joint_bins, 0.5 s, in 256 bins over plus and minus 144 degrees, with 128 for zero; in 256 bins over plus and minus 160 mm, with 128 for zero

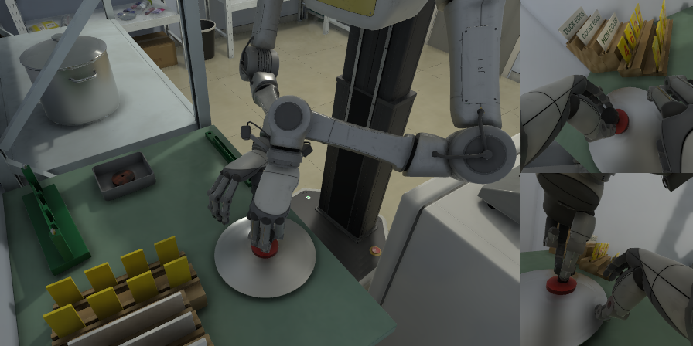R joints 18 0 -64 78 -52 -54 101, 551 168 887, 48 34 -81, 87 -7 48, 61, tips 12 12 133, 25 90 136, 6 89 135, -11 90 131. L joints 19 38 -48 115 2 -97 89, 547 257 908, 0 0 -100, -82 -58 0, 29, tips 15 -27 134, 26 -73 136, 6 -72 135, -11 -43 68. Torso joints 865. Base. Camera 841 613 1476, -46 -59 -66, -78 62 0

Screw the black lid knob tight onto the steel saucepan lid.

128 128 128 128 128 128 128 168 128 129 128 128 128 128 128 128 128 128 128 128 130 143 123 130 141 160 102 34 128 123 126 127 131 127 128 130 127 128 127 124 129 128 128 128
